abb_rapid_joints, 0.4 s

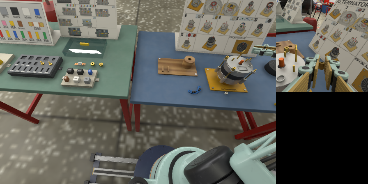R joints 58 44 106 66 80 29, 643 -402 992, 62 71 -35, 76 -65 1, 13. Torso joints 28. Base. Camera 48 215 1443, 53 3 -85, 7 -100 0
MoveAbsJ [57.7,43.9,105.9,65.5,80.5,28.8], vmax, fine, tool0;
g_MoveTo 13.2;
Set_torso [28.1];
Set_base [0.0,0.0,0.0];

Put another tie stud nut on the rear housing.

MoveAbsJ [58.6,54.0,97.6,60.4,102.1,24.5], vmax, fine, tool0;
g_MoveTo 0.0;
